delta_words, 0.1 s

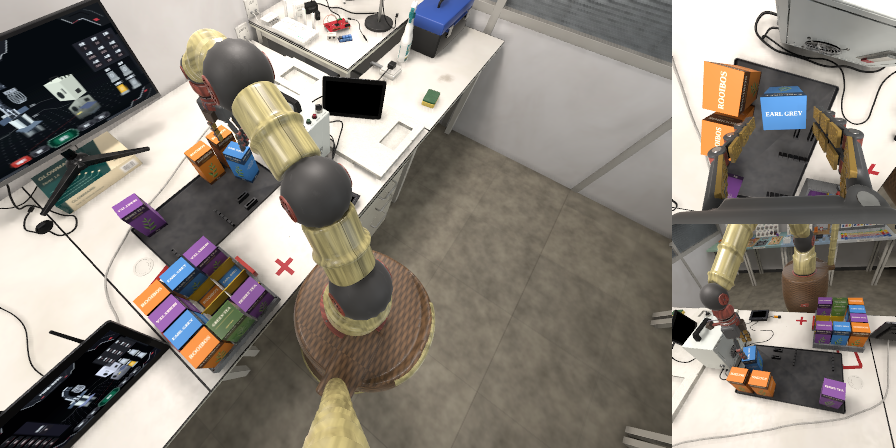R -379 747 712, 0 100 0, 94 0 -35, 91. Base. Camera 955, 0 90 45, 100 0 0

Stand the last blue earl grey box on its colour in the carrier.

R down 6 tipaway 0 B500500500
